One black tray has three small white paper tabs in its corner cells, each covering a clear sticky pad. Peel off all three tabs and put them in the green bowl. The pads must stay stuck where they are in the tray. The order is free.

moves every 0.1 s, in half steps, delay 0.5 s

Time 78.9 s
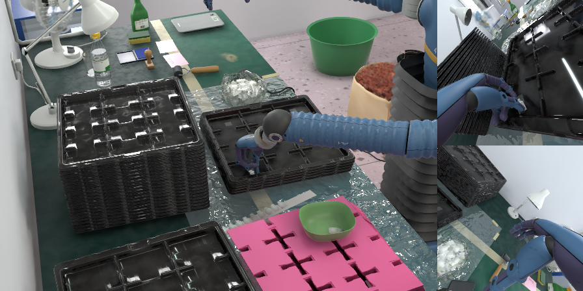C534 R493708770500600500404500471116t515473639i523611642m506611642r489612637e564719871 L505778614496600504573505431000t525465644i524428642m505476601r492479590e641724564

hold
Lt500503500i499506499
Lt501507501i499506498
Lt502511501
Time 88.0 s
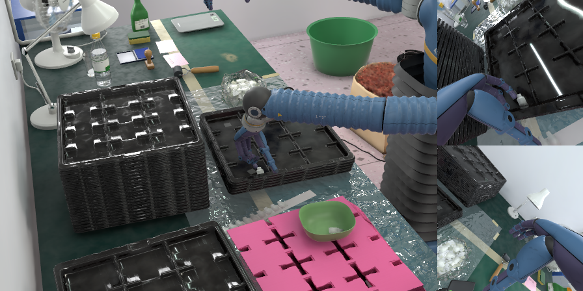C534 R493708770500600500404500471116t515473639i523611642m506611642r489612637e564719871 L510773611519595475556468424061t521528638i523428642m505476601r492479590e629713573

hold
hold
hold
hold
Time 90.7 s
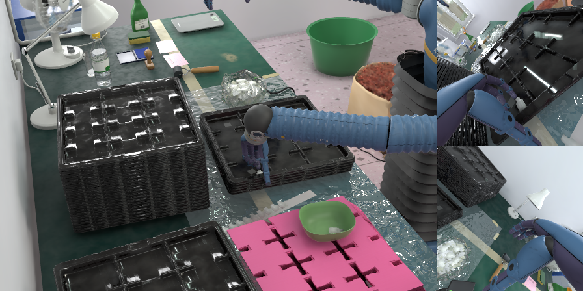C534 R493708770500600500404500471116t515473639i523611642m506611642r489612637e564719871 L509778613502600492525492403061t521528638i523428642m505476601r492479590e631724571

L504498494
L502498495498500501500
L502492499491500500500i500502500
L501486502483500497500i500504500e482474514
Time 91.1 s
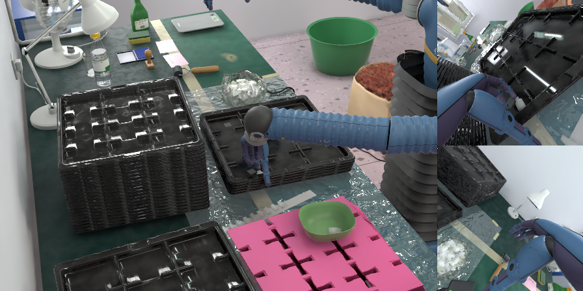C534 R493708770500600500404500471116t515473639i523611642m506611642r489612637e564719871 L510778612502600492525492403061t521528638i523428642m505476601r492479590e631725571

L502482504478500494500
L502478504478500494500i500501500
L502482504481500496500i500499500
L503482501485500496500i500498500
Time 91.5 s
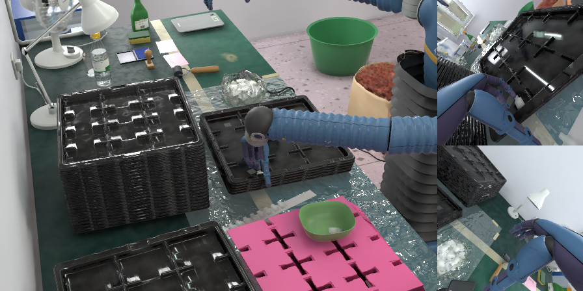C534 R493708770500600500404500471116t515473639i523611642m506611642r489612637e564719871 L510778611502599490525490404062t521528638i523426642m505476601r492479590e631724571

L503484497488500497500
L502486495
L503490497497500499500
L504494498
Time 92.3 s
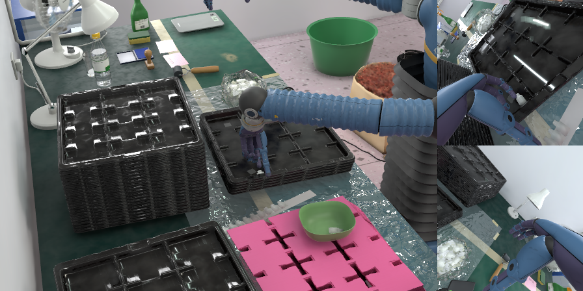C534 R493708770500600500404500471116t515473639i523611642m506611642r489612637e564719871 L510772610508595470524469408061t521528638i523428642m505476601r492479590e627715575

hold
hold
hold
L503496497
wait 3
L503502501512500503500
L502508504525500507500
L503518501532500508500e512542488
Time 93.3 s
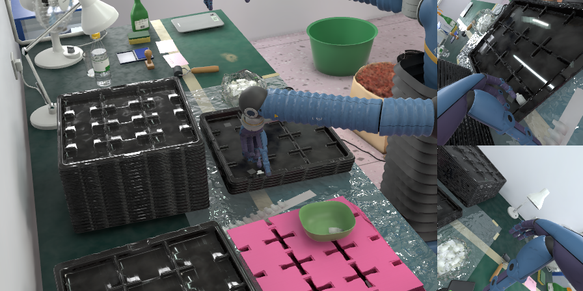C534 R493708770500600500404500471116t515473639i523611642m506611642r489612637e564719871 L510772610508595469524468408061t521528639i523428642m505476601r492479590e627715575

L503520501530500509500
L502518499520500506500
L502512499
L501506502
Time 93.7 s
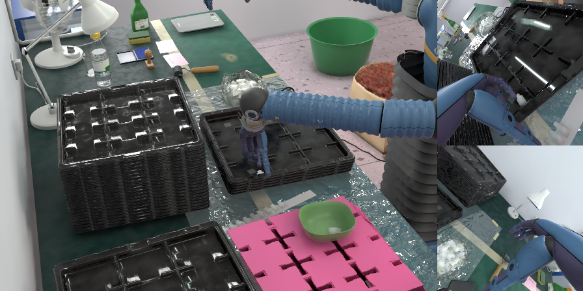C534 R493708770500600500404500470116t515473639i523611642m506611642r489612637e564719871 L510773611506597478524477406061t521528639i523428642m505476601r492479590e628718573

L503502501
hold
L503498497
L504498494i500500501
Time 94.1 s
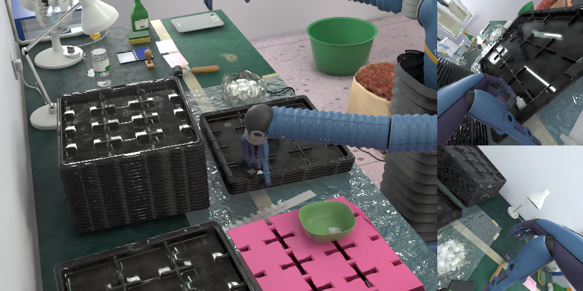C534 R493708770500600500404500471116t515473639i523611642m506611642r489612637e564719871 L510778612502600492525492403061t521528639i523428642m505476601r492479590e631724571

Li500500501
L504500494i500500501
Li500501501
L503500497i500502500
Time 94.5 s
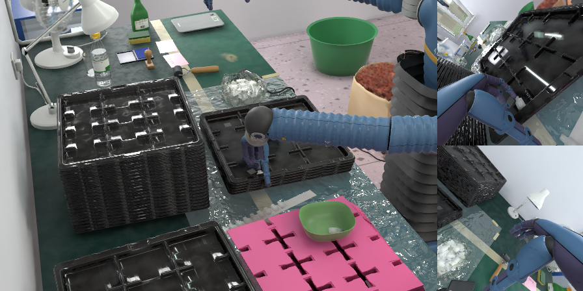C534 R493708770500600500404500470116t515473639i523611642m506611642r489612637e564719871 L510778612502600492525492403061t521528639i523428642m505476601r492479590e631724571

hold
Li500503498
Li500502498
Li500501498
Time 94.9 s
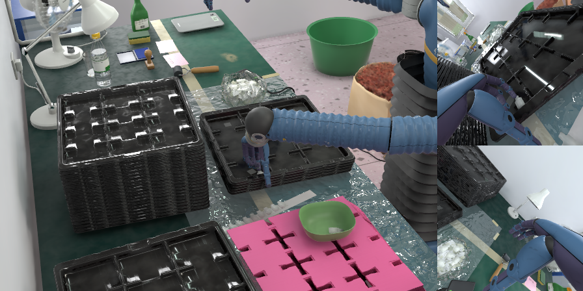C534 R493708770500600500404500471116t515473639i523611642m506611642r489612637e564719871 L510778611502600493525492403061t521528639i523427643m505476601r492479590e632724571

Li500498500
Li500495501
Li500496502
Li500496503
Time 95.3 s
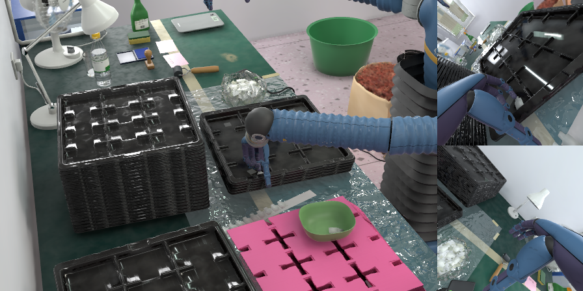C534 R493708770500600500404500471116t515473639i523611642m506611642r489612637e564719871 L510778611502600492525492403060t521528639i523430641m505476601r492479590e632724571

Li500498503
Li501498502
Li501498501
Li501498500
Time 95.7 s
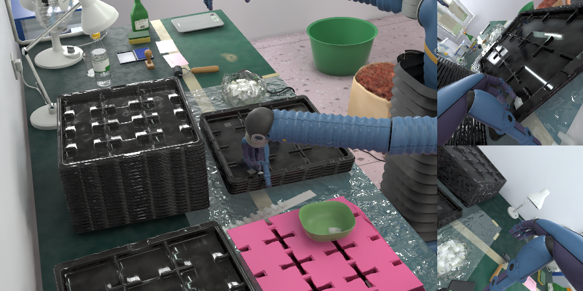C534 R493708770500600500404500471116t515473639i523611642m506611642r489612637e564719871 L510778611502600492525492403061t521528638i523428641m505476601r492479590e632724571

L504500498i501498499
Li500498497
L505500496i500497497
L504498494i499499498
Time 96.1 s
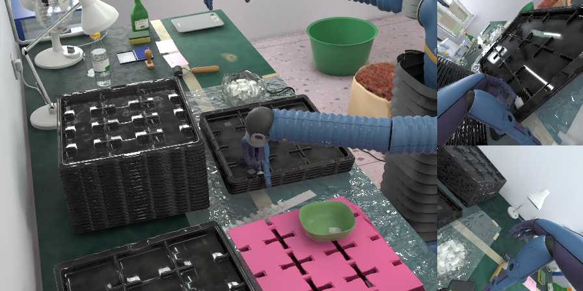C534 R493708770500600500404500471116t515473639i523611642m506611642r489612637e564719871 L510778611502600492525492403061t521528639i523428643m505476601r492479590e632724571

L506496493i499501501
L506496493i499502502
L504496494i500502502
L503498492i501502502
L503498492i501503501
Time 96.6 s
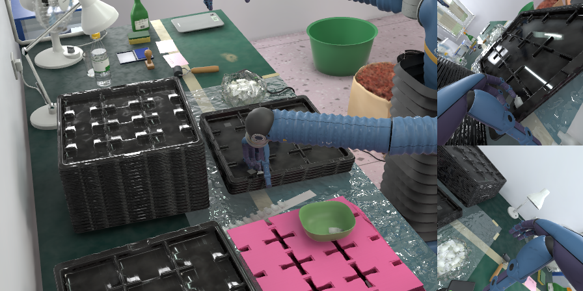C534 R493708770500600500404500471116t515473639i523611642m506611642r489612637e564719871 L510778610502600492525492403062t521528639i523426640m505476601r492479590e632724570

Li501503501
hold
Li500501500
Li499499499
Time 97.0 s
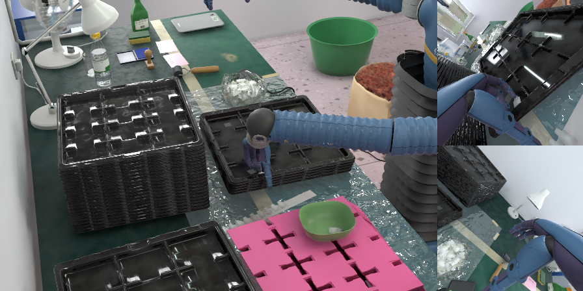C534 R493708770500600500404500471116t515473639i523611642m506611642r489612637e564719871 L511778609502600492525492403061t521528638i523427642m505476601r492479590e632724570

Li498497498
Li498494497
Li499494498
Li500497500
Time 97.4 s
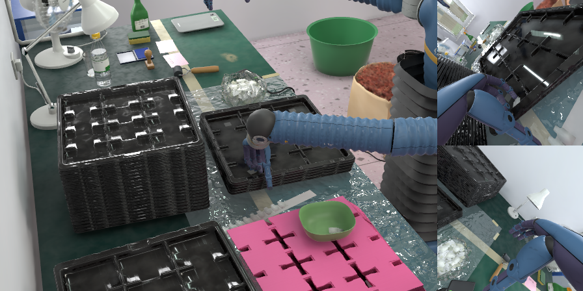C534 R493708770500600500404500471116t515473639i523611642m506611642r489612637e564719871 L511778608502600492525492403060t521528639i524430643m505476601r492479590e633725570

Li501502502
hold
Li501505502
Li502506502
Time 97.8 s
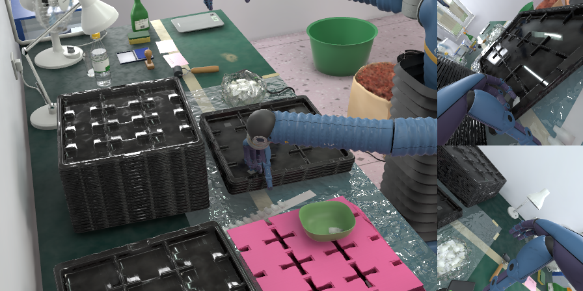C534 R493708770500600500404500471116t515473639i523611642m506611642r489612637e564719871 L511778608502600492525492403062t521528638i522426640m505476601r492479590e633725570

L504498498i502506501
L504496498
L503496497i500500499
L502496495i498495498
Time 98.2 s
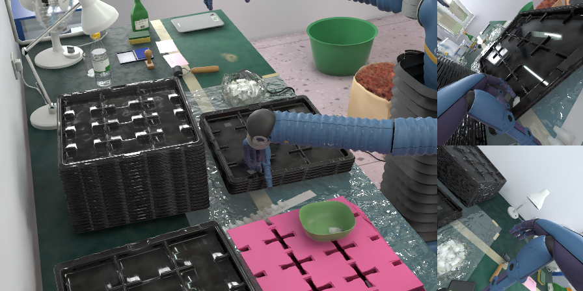C534 R493708770500600500404500471116t515473639i523611642m506611642r489612637e564719871 L511778608502600492525492403062t521528638i523426642m505476601r492479590e633724570

L504496494i497493498
L504494494i499496500
L504494494
L503494492i501501501
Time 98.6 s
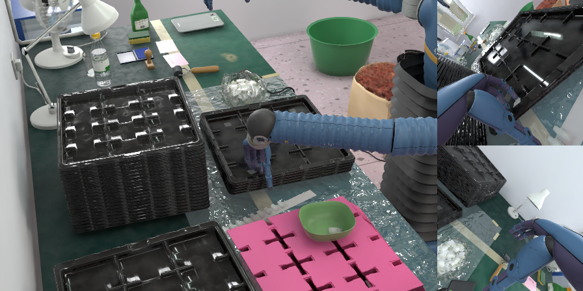C534 R493708770500600500404500471116t515473639i523611642m506611642r489612637e564719871 L511778608502600492525492403058t521528639i525432643m505476601r492479590e633724570

L503496492
L504496494i500501500
L504494494
L504494494
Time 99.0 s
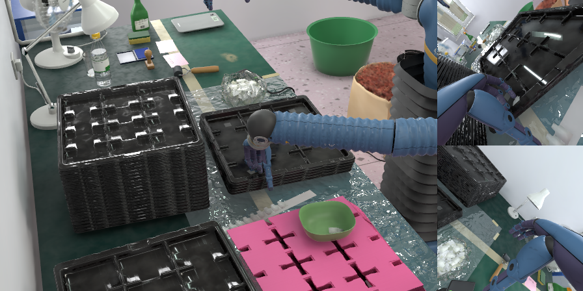C534 R493708770500600500404500471116t515473639i523611642m506611642r489612637e564719871 L511778607502600492525492403062t521528638i522426642m505476601r492479590e633724570

L504496494
L503496497
L504494498
L503490501497500499500e486490508
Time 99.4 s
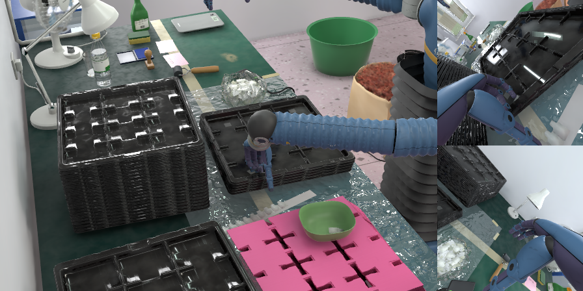C534 R493708770500600500404500471116t515473639i523611642m506611642r489612637e564719871 L511777606502600492525492403061t521528639i523427642m505476601r492479590e634724569

L503488501493500499500
L501484502493500499500
L502486499492500497500
L502482499492500497500
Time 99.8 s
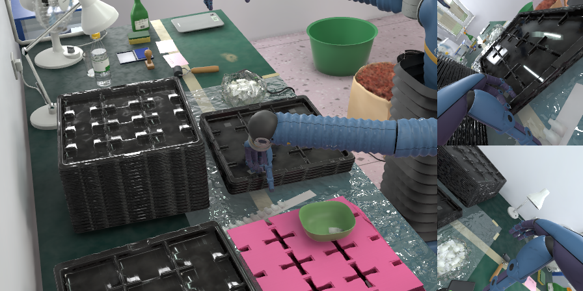C534 R493708770500600500404500471116t515473639i523611642m506611642r489612637e564719871 L512777605502600492525492403061t521528639i523428642m505476601r492479590e634724569

L502484499493500499500
L503490501
hold
hold
